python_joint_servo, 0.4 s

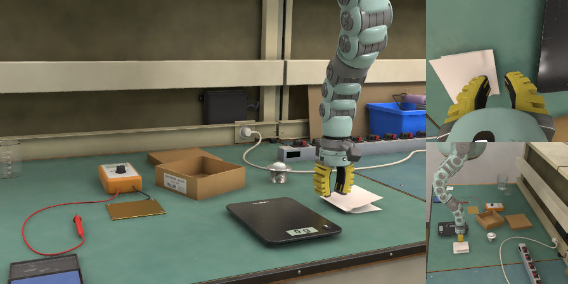R joints -75 -14 8 22 16 -15 -15, 283 -31 45, 0 0 -100, -100 -1 0, 28. Torso joints 882. Camera -346 -891 373, 35 91 -21, 93 -36 1
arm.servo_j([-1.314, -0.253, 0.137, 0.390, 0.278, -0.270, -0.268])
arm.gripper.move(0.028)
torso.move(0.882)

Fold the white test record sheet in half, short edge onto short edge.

arm.servo_j([-1.345, -0.254, 0.161, 0.357, 0.372, -0.226, -0.289])
arm.gripper.move(0.007)
